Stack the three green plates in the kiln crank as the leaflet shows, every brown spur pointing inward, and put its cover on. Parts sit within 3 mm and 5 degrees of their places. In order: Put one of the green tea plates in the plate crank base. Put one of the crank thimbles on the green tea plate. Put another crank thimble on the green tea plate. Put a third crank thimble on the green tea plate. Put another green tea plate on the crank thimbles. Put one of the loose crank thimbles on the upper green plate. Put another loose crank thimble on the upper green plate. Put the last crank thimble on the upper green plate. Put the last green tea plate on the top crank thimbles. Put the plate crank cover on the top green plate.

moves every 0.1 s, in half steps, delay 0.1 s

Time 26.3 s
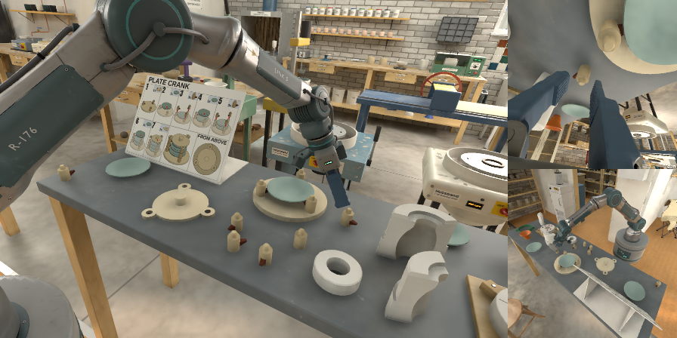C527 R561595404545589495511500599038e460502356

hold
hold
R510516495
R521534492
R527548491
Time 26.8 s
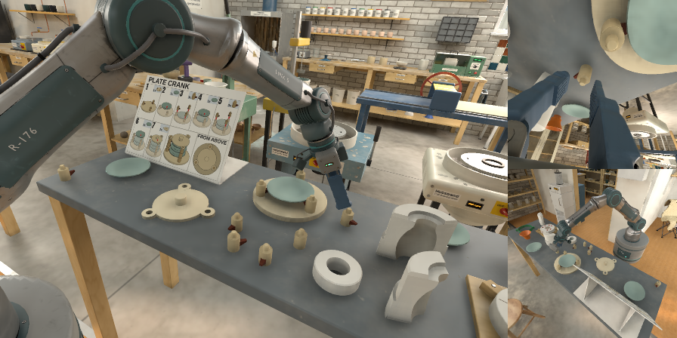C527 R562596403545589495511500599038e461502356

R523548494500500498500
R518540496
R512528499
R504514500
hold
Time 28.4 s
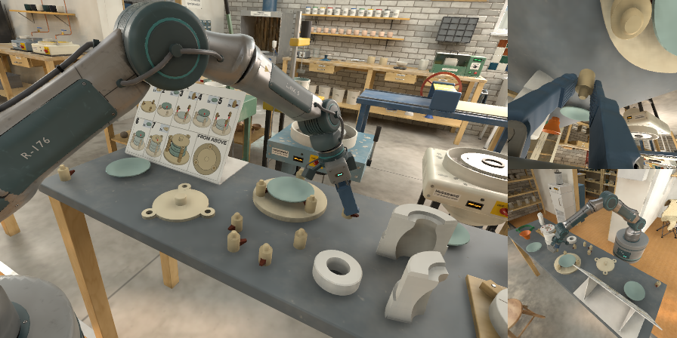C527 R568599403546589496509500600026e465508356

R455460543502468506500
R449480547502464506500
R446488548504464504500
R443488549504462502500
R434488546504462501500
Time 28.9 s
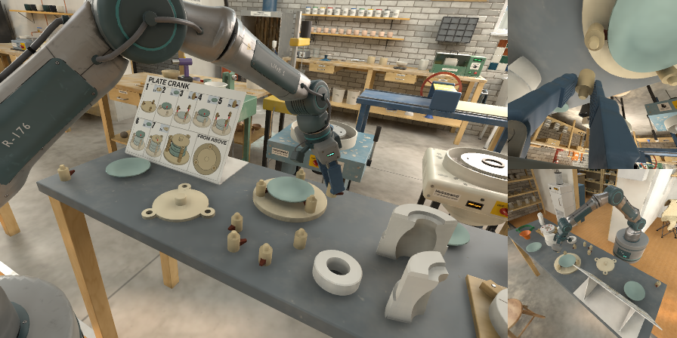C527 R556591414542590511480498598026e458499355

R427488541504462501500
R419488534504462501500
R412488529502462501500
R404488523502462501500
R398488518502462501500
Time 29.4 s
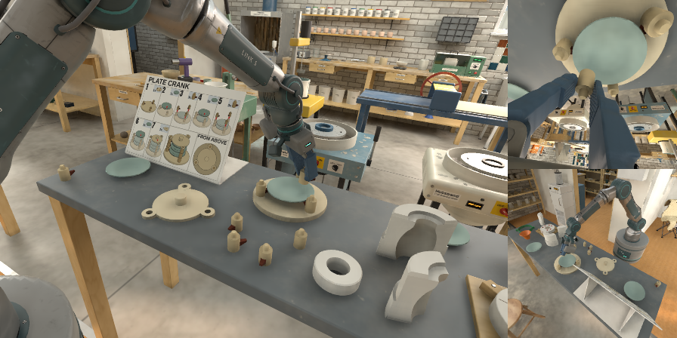C527 R536588423536590526448496586026e449490353

R391486512500462500500
R391488511501464498500
R406490510501468498500
R428494509501476499500
R459498506500486500500
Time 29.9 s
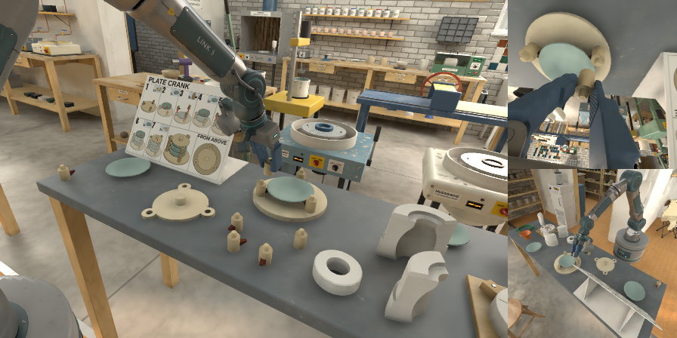C527 R511584426528589537425497566026e435480347

R483500502
hold
R498502501
hold
hold
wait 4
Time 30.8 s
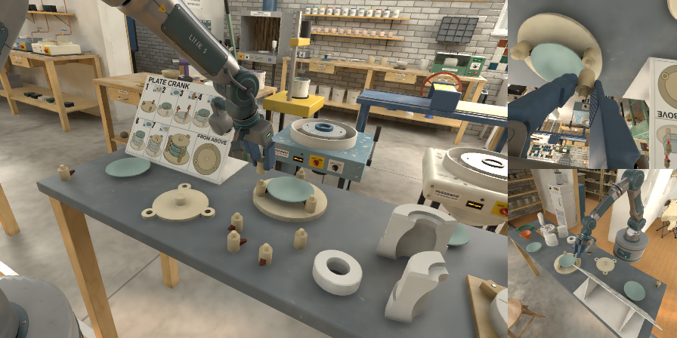C527 R508584427526589538422496563026e433478346

hold
R501522502
R501540502500500497500
R501544502
R498534501
R498524501
R497520500
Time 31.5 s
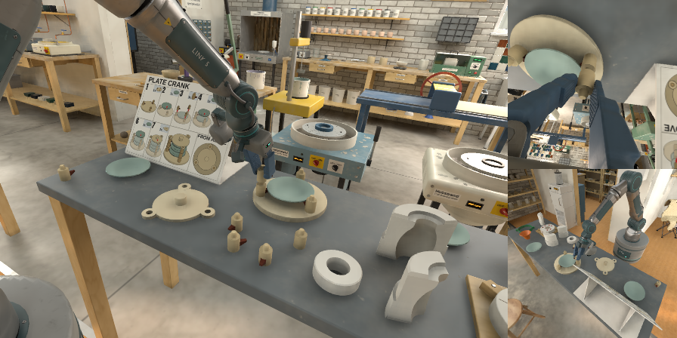C527 R508591427527588538422497563026e435481348

R498514501
hold
hold
R498506501500500500511
hold
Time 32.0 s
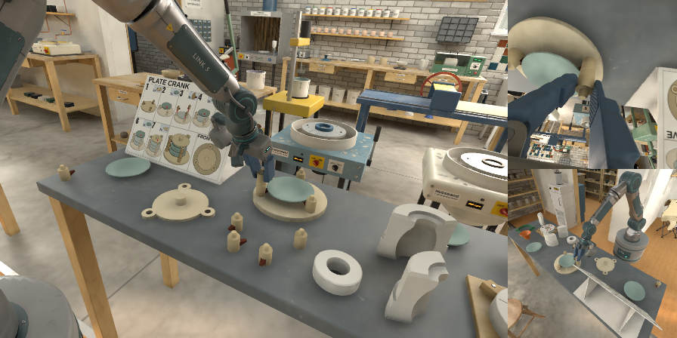C527 R508593427528588538422497563026e436481349

hold
hold
hold
hold
R497482503
R494460502
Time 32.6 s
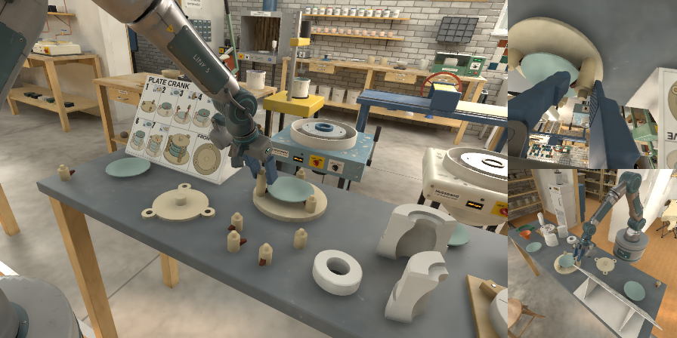C527 R508594427528588538422497563037e436481349

R497430497500502500500
R503422482498508501500
R518450450497518503500
R531494420494528502503
R538526404493532504500
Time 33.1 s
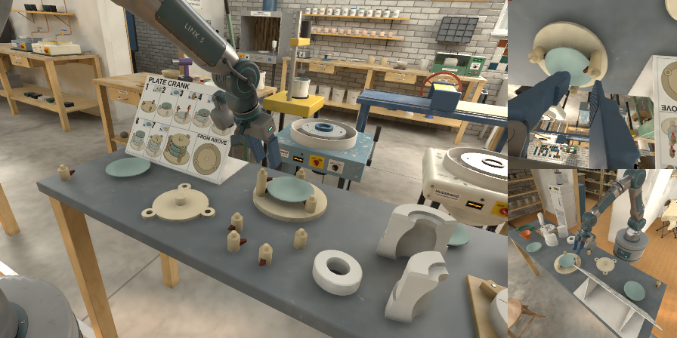C527 R510579420530589535428497569037e431476343

R537536403494534503500
R536540402494534500500
R536540402494534501500
R537538402494534501500
R535538405496534502500
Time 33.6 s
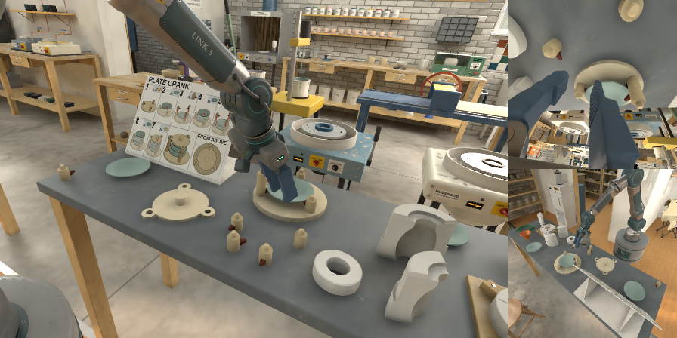C527 R520588395536591521451499587040e434475337

R529532418497530501500
R523526438498524499500
R511516466
R504508489
R500502500
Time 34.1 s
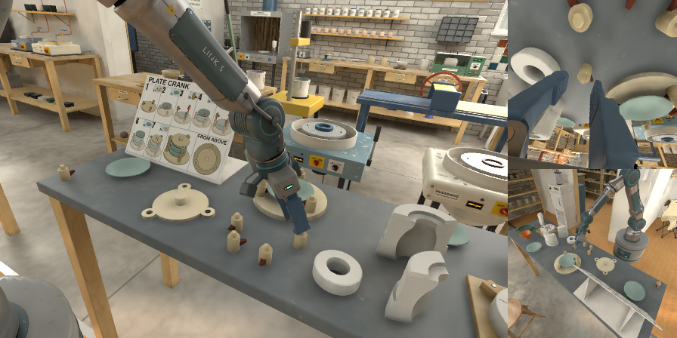C527 R527594379538591513469499595040e438476334

R499502502498502499500
hold
hold
hold
R508522502
R515542505
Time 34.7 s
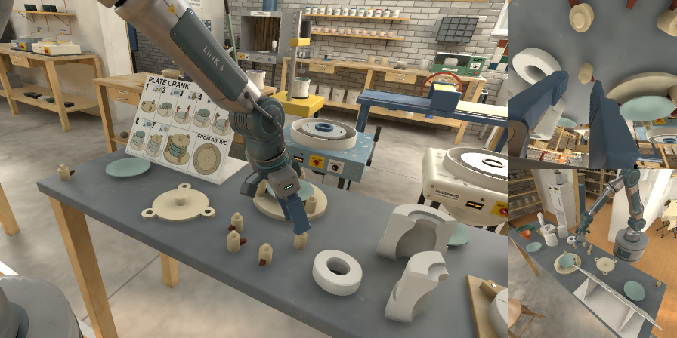C527 R527594379539591512470500595040e438476334

R521556507
R518552508
R513540506
R509526505
R503514503
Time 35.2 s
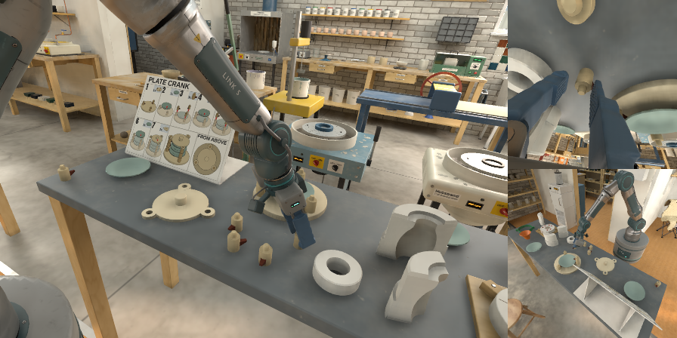C527 R531605380538592512469500595040e446482338

hold
hold
R497502501500500500460
hold
hold
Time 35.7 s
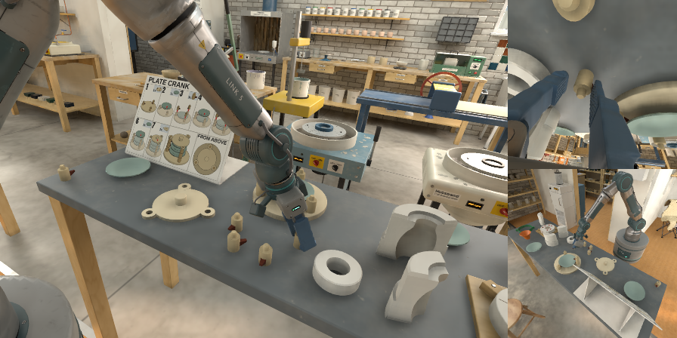C527 R532606380538591512469500595039e447483339

hold
hold
hold
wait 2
R499472502
R499444504498498499500
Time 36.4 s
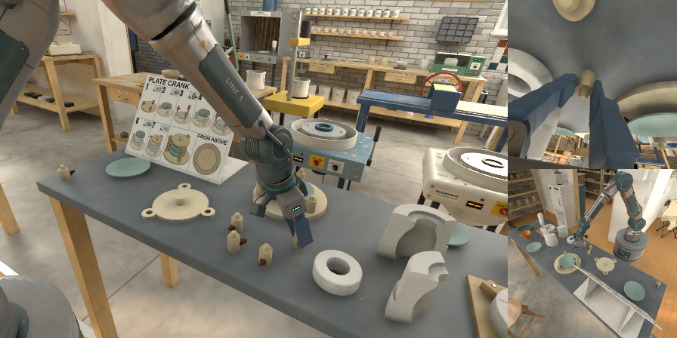C527 R532606380538592512469500595026e447483339

R502430513497488501500
R505442525495478503500
R511460536494470504500
R511478541493466506500
R510488543496464505500
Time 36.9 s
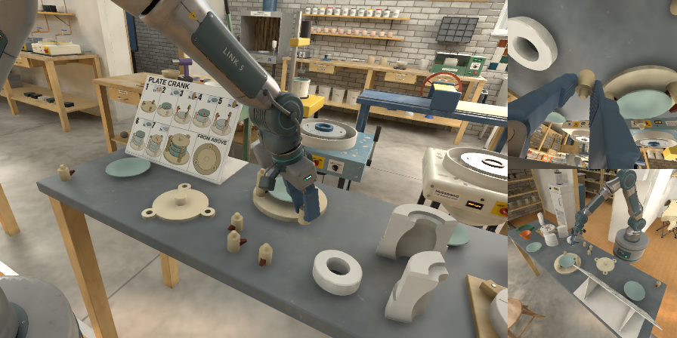C527 R533592385534593515454503589026e443480336

R511490541498464503500
R510488540499464504500
R510488540501462506500
R509488539503462503500
R509490537506464503500
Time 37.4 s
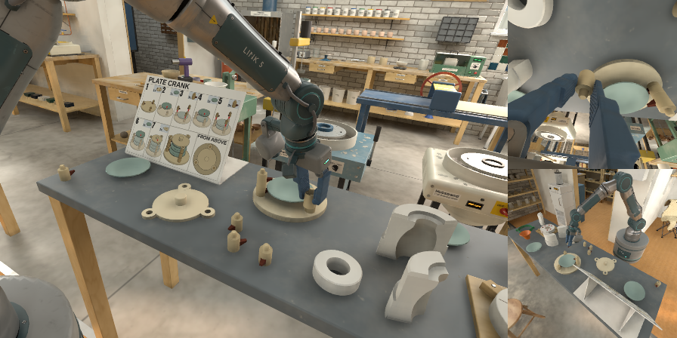C527 R536589395524594523428502569026e448483339

R508488536507464502500
R509488537506464501500
R508490536507464500500
R507490535509466499500
R506492529510470497500
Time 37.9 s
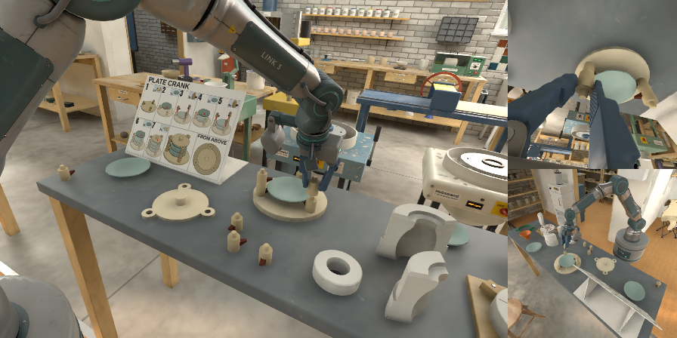C527 R539586404514593534410498543026e453488341

R504492523507476497500
hold
R499500504502496499500
hold
hold
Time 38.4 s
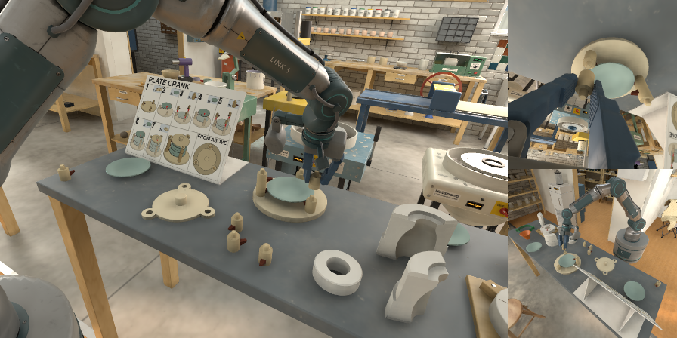C527 R540584408510591539405498530026e456490342

hold
R500520500501502502500
R500538500499502503500
R500544500
R498534501
R497524499
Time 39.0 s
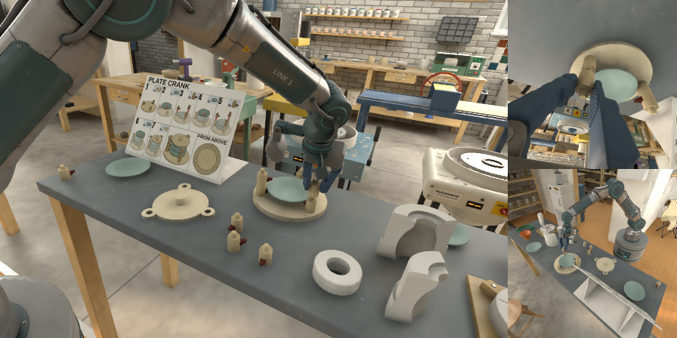C527 R540591408509592539405496531026e458492343

R498518501
R498512501
hold
hold
R500504500500500500511
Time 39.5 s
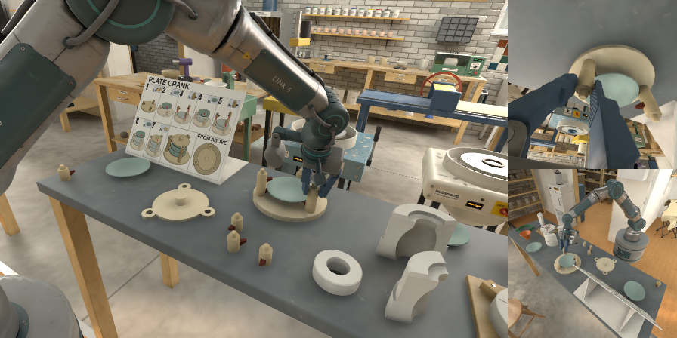C527 R540593408509592539405497531026e459493343

hold
hold
hold
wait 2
R496486501
R492466501500502500500
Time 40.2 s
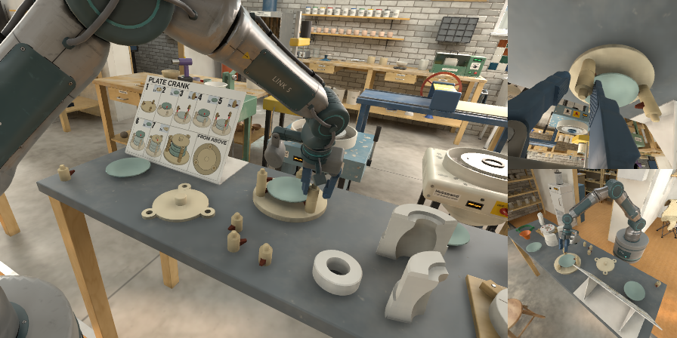C527 R540593408509592539405496530037e459493343

R473450494498508501500
R450454484494514502500
R426478472492522501500
R411508467490528502503
R402524463492530501500
